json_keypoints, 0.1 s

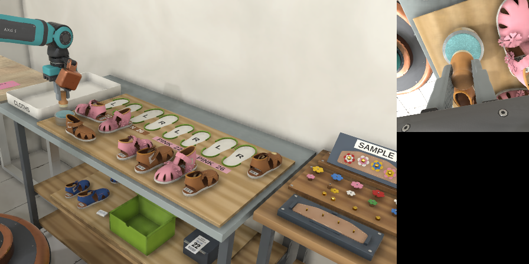R 480 89 121, 0 0 -100, 100 6 0, 24. Base. Camera -130 -1181 675, 65 61 -45, 71 -71 7
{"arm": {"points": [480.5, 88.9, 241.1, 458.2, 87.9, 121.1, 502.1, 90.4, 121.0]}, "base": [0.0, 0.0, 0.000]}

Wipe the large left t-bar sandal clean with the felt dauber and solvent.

{"arm": {"points": [480.9, 88.6, 236.7, 470.5, 88.3, 116.8, 490.5, 89.4, 116.7]}}
